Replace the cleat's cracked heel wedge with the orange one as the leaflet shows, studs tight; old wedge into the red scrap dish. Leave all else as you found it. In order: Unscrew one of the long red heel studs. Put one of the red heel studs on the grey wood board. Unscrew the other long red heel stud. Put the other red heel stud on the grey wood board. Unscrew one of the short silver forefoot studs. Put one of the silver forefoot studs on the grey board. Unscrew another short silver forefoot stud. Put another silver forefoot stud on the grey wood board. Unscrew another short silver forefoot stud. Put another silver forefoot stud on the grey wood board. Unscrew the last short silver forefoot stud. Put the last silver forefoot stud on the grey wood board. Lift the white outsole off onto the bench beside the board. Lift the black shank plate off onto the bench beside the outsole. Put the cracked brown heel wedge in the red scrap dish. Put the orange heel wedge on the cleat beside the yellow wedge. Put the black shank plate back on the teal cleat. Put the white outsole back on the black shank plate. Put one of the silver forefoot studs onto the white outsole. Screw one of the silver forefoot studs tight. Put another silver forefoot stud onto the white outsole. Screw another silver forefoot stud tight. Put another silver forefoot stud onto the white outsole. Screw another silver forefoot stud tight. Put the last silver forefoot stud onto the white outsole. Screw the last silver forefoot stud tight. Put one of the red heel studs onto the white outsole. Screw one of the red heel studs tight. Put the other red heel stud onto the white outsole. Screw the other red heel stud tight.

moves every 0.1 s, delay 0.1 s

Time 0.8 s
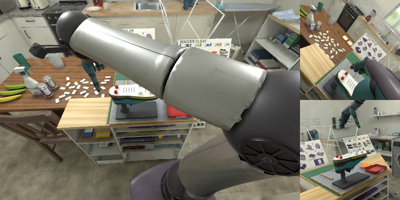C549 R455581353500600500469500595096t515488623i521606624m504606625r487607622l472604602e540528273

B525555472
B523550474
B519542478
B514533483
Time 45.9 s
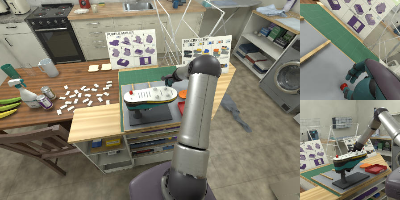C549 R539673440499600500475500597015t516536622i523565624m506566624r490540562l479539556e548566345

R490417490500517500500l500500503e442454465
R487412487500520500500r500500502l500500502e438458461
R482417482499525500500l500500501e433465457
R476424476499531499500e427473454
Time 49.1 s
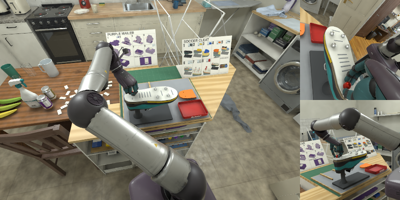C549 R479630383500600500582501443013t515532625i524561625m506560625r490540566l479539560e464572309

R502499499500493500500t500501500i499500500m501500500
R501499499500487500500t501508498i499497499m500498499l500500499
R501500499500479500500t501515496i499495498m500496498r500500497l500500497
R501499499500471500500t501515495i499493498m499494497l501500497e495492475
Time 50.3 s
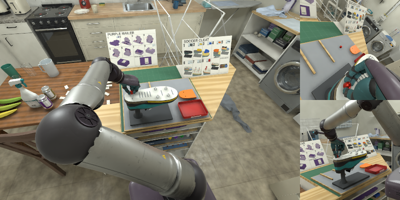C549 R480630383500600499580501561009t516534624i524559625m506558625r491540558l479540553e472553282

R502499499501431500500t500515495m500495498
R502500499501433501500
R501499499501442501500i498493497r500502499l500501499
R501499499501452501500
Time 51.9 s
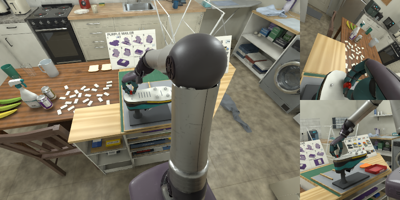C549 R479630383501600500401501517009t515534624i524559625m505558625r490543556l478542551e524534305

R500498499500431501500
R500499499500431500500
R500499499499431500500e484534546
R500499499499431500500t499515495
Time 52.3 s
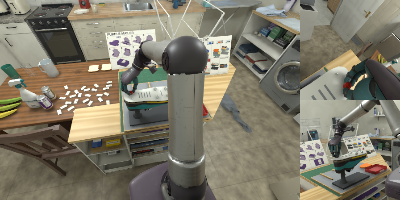C549 R479630383500600501418500443009t515534624i524559625m505558624r490543556l478542551e524543322

R500499499500431499500
R500498498500434499500
R500498498500452499500
hold
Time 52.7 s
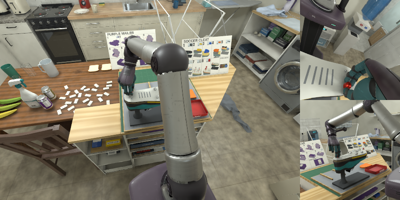C549 R479630383499600500479500402009t515534624i524559625m505558625r490543556l478542551e518552333

hold
hold
hold
hold
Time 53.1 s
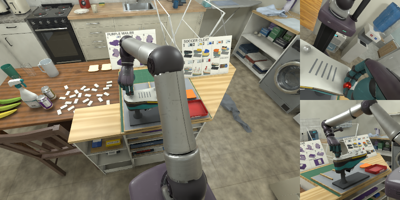C549 R479630383499600499493499400009t515534624i524559625m505558625r490543556l478542551e516555335

Rt499508498i499497499m500498499
R501498499t500501500i500499500m500499500
R501498499500505499500t500498500i500502500m500502500
R501498499501514499500t500496500i500504500m500504500
R501499500501532499500i500504500m500504500
R501499499500550499500
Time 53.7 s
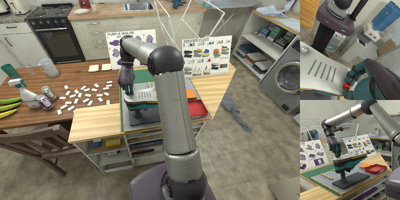C549 R479630383499600499489499401014t515531625i524560625m505560625r490543556l478542551e516554335

R502499499500562500500m500503500r500498503l500499501e519475475
R502499499500568500500i500501500r500498506l501498505
R502499500500570500500i500501500m501502500r500498506l500498504
R501499500500571500500i500501500r500500503
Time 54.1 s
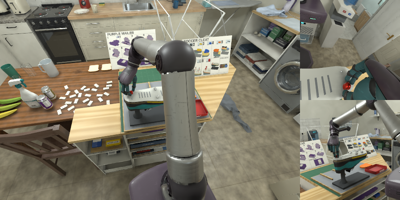C549 R479630383500600500434500425020t515529624i524563625m505564625r490541559l478541552e522547328

R502499500500572501500r500500502l501498503
R502499499501572501500r500500502
R502499499501572500500r500499503
R502499499501570500500r500500502l500500501
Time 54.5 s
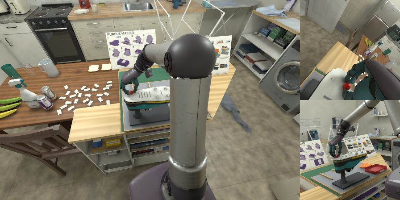C549 R479629383500600499400500494021t515529624i524564625m506565625r490540563l479538557e525537313

R502499499501563500500r500500502l500501501
R502499499501555500500
R502499499501548500500l500501501
R501499499501544500500l500500501
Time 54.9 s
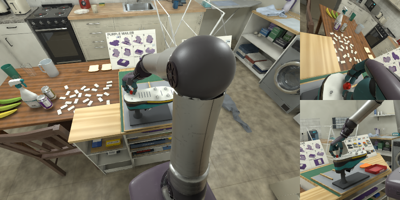C549 R479630383501600499421501562021t515529624i524564625m506565625r490540565l479539558e524531298

R500499499501540500500l500500501
R500498499502538500500
R500498500502538500500e467502479
R500498500501539500500
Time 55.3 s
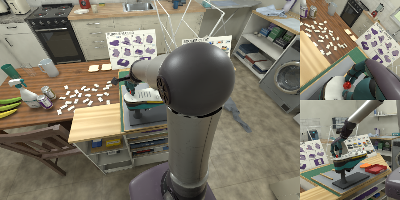C549 R479630383500600498463501593021t515529624i524564625m506565625r490540566l479539559e517530288

R500498500501540499500
R501498500501542499500
R501497501501549498500
R502497500501558499500
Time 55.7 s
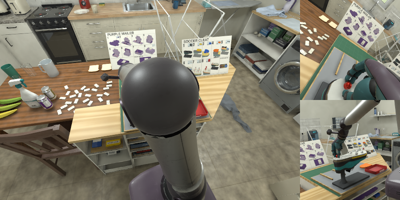C549 R479630383499600498502502600021t515529624i524564625m506565625r490540566l479539559e506533284

R501497500501565498500i500501500e420542491
R501497499501569498500
R500498499501570498500
R500499499500570499500
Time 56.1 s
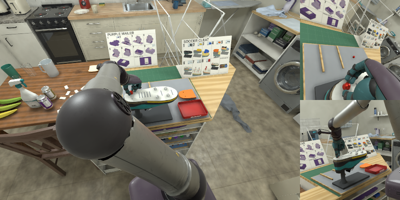C549 R480630384499600499564501577021t515529624i524565625m506565625r490540566l479539559e483544281

R501500499500571499500
R501501499499571499500
R501501498499571500500
R501500499498570500500
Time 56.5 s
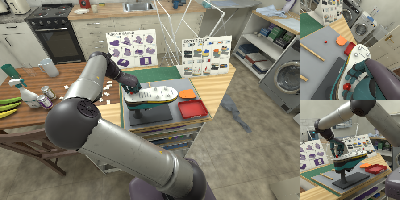C549 R480629384499600501600501508021t515529624i524565625m506565625r490540566l479539559e467560292

R501500499498554500500
R501499499498533500500
hold
hold
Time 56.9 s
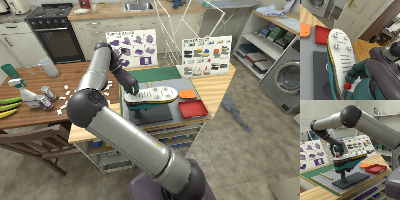C549 R480630383500600501584500446021t515529624i524565625m506565625r490540566l479539559e466569308

hold
hold
R502500500t500505500i500496500m500496500
hold
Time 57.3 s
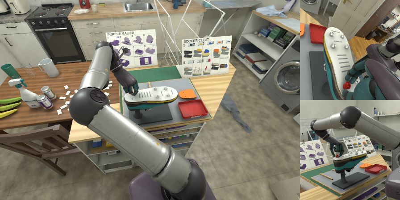C549 R479629383500600500582500443021t515529624i524565625m506565625r490540566l479539559e466570309

Rt500505500i500496500m500496500
R502500499i500496500m500496500
R502500499500499500500t500500499i500496500m500500501
R502500499500498500500i500496500m500501500
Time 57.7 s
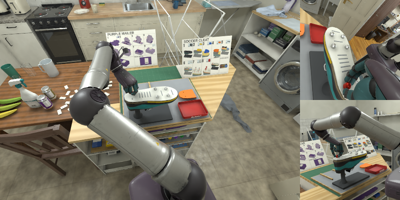C549 R480630383500600500582500443013t515532625i524560625m506560625r490540566l479539559e466570310

R502500500500493500500t501503499i499500500m500499499
R501500500500486500500t501508498i499499499m500496498r500500499l500500499
R501499499500468500500t501511498i499498499m500495499r500500497l501500497
R501499499500451501500t501509498
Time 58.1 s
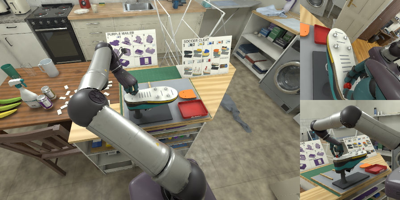C549 R480630383500600500587500451012t515533624i523559625m507560625r490540565l479539559e466569308

R501499499500438500500i500497499r500500497
R501499499501432500500t500509498m499495498r500500497l501500497
R501499499501430500500t499510497i499496499
R501499499501429500500t499511497m500495498r500500497
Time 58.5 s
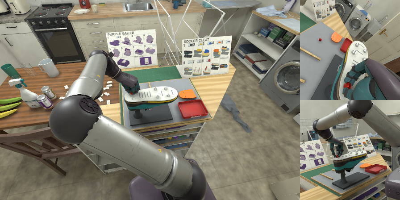C549 R480630384499600500599501516010t516534624i524558625m506560625r490540561l479539555e468560294

R501499499501429499500t499512497i499496499r500500497l500501498
R502499499501429499500m500495498
R501500499501429500500t499512496r500501498l500501498
R502501498501431501500
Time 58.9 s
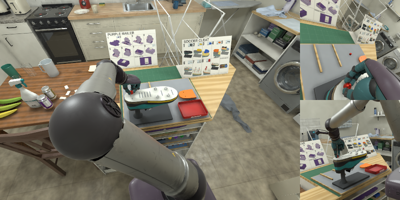C549 R479630384500600499558501582010t516533625i523558625m506559625r490540559l479540553e482544281

R502500498501440501500
R502499499501450501500t498512496r499501499l500501499
R501499499501458500500
R502499499501462501500
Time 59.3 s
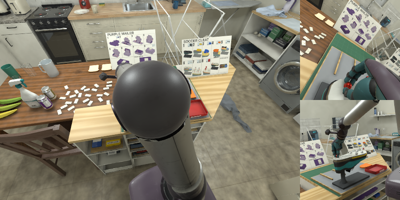C549 R479630383500600498495502600010t516534624i524558625m506559625r490541557l479541551e505533284

R502499500501463501500t498511497r500501499l500501499
R503499500501464501500
R502499500501464501500
R502499500500462501500
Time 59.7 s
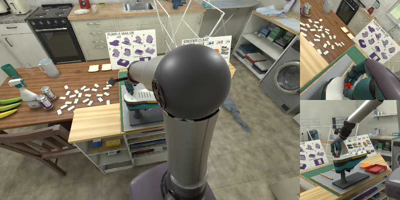C549 R479630383501600499455501589010t515534624i524558625m506560625r490542556l478542551e518530290

R502499500500458502500
R502499500500453502500
R501499501500446502500t497510496m500494497r500501499e508510537
R501499501500439502500
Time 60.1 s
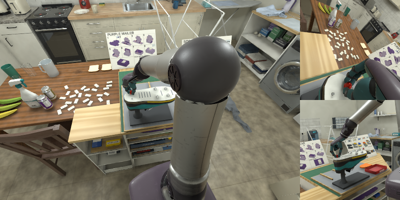C549 R479630383502600500419502559010t515535624i524558625m506560625r490542556l478542550e525531297

R501499501499433502500
R502499501499430502500
R502499501499430502500
R502499501499430502500
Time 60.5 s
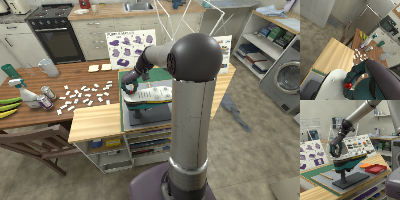C549 R479630383501600501401501489010t514533624i523557625m506559625r490543556l478542550e526536312

R502499501499430501500
R501499500498429501500
R501499500498429500500e477535540
R501499500499430500500
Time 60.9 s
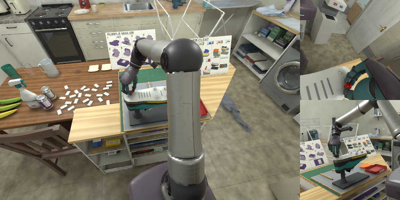C549 R479630383500600501438501421010t514534624i524558625m506559625r490543556l478542550e524546328

R500499500499443500500
R500499500499465500500
hold
hold
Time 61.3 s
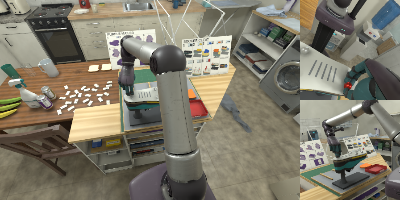C549 R480630383499600500491500400010t514534624i524558625m506560625r490543556l478542550e517554335

R500499499499498499500
hold
hold
hold
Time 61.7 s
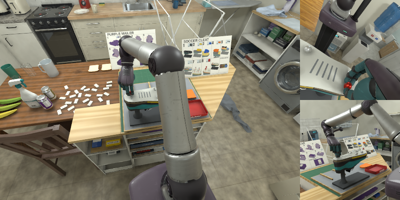C549 R480630383500600500494500400010t514534624i524558625m506560625r490543556l478542550e516555336

Rt498507498i500498499m500496498
R500498499500502501500t500502500i500499500m500499500
R500498499500506501500t500499500i500501500m500501500
R500499499500514500500t500497500i500503500m500503500
R501499499500532500500t500497500i500504500m500504500
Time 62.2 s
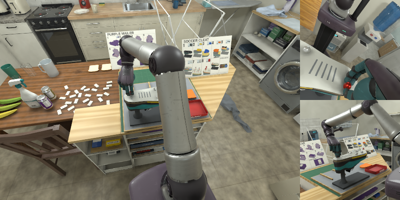C549 R479630383500600500491500400013t514532624i524559625m506561625r490543556l478542550e517555336

R501499499500550500500m500503500
R502499499500562500500t500499500
R502499499500568500500t500499500i500502500r500498504l501498502
R502498499500570501500r500499503l500498505e515467458
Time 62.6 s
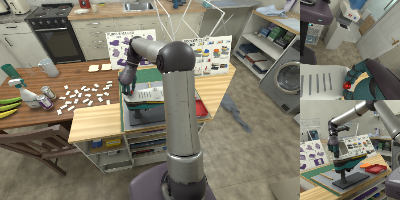C549 R479630383500600500442501418018t514530624i524563625m506564625r490543556l478542550e522550332

R502498499500572501500m500501500r500498507l500499504
R502498499500572501500t501499500r500499504l500499506
R502499500500572501500
R502499500500571501500r500500502l501499504
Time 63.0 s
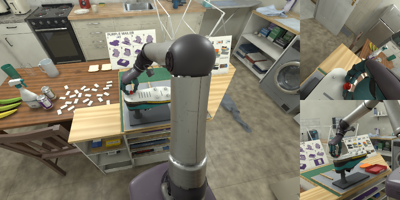C549 R479630383501600500401501484020t515529624i524564625m506565625r490540562l478539556e526539317

R503499499500570500500r500500502
R502499499501563500500r500500502
R502499499501555500500r500500502
R502499499501549500500r500500502
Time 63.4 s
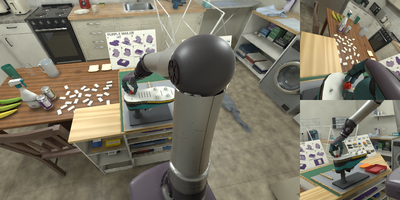C549 R479630383501600499417501556021t515529624i524564625m506565625r490540564l479539559e525532301

R501498499501544500500
R500498499501540500500
R500498499502537500500
R500499500501536500500
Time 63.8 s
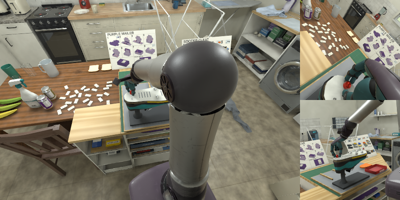C549 R480630383500600498454502589021t515529624i524564625m506565625r490540566l479539559e521530292

R500498500501538500500
R500498500501540500500e456508481
R501498500501542499500
R501497500501548499500i500501500
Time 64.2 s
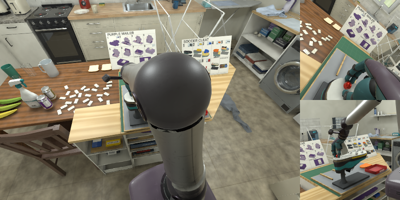C549 R479630383499600498494502600021t515529624i524564625m506565625r490540566l479539559e512531286

R502497500501557498500
R501497500501565498500
R501498500501569498500
R500499499501570499500
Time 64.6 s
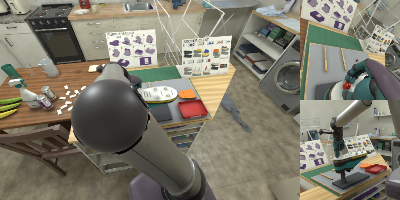C549 R480630383499600499555501584021t515529624i524565625m506565625r490540566l479539559e492538282

R501500499500571499500
R501500499499571499500
R501501498499571500500
R501501498499571500500
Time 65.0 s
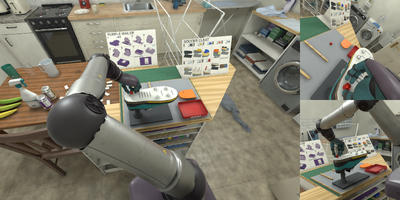C549 R480629384500600501598500520021t515529624i524565625m506565625r490540566l479539559e472553289

R501501498498571500500
R501500499498557500500
R501500499498535500500
R501500498498516501500
